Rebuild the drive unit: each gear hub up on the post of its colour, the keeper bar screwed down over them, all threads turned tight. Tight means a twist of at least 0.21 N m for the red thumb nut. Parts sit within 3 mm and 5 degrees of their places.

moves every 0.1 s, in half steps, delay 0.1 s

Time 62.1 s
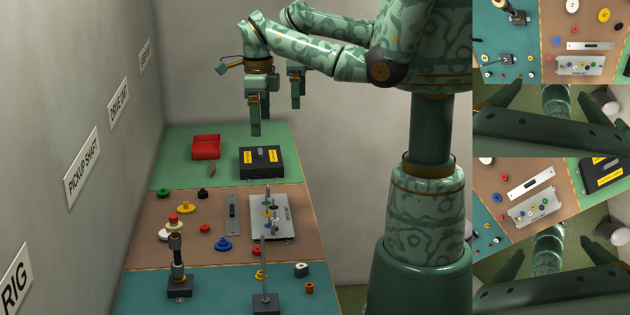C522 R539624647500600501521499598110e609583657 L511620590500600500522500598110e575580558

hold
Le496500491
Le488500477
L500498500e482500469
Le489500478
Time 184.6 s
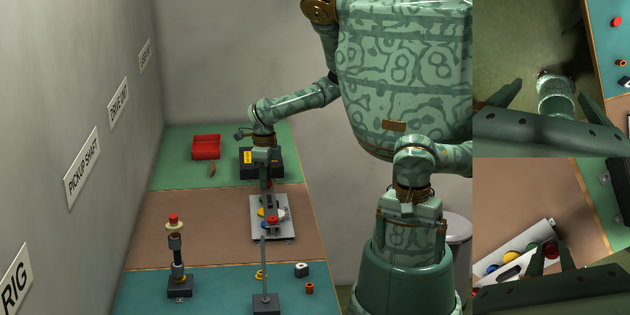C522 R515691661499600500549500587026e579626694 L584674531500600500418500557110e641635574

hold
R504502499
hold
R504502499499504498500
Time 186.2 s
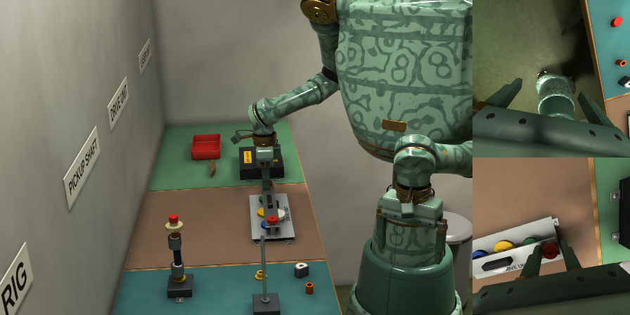C522 R515691661500600500485500599037e569621706 L584674531500600500418500557110e641635574

R500498500500398500500
R498500501500398500500
R500500503500396500500
R501498504500396500500
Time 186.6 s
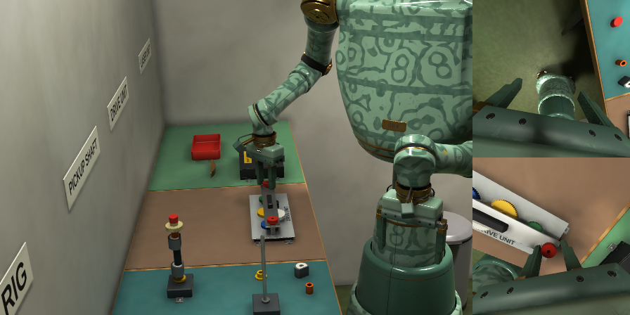C522 R515691661500600500419500559038e555613716 L584674531500600500418500557110e641635574

R501498504500396500500e438462527
R500498503500412500492
R499500498500490500500
R500500497500574500464
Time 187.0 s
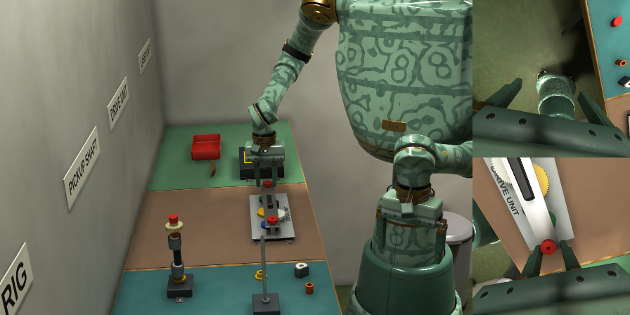C522 R516691661501600501401501513031e546607720 L584674531500600500418500557110e641636574

R496500498498614501500e577542473
R490500500501622502500
R487500500501622502500e577548453
R486500501501622502500e574546445
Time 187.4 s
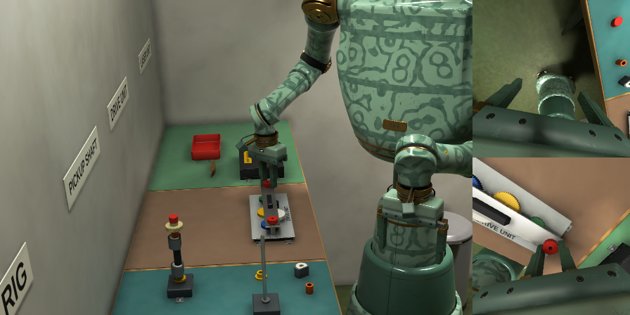C522 R517691661501600500445501583027e562616713 L584674531500600500418500557110e641635574

R484500502501622502500e568544437
R482500503501622502500
R482500503502622503500
R482500506502614503500
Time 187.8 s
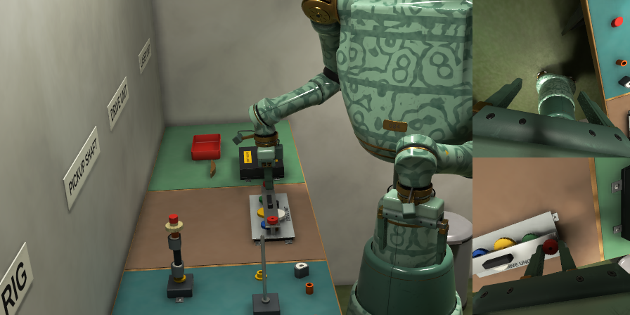C522 R517691660502600499530500595027e576625698 L584674531500600500418500557110e641635574

R486500508502574503500
hold
R489500508502508503500
hold
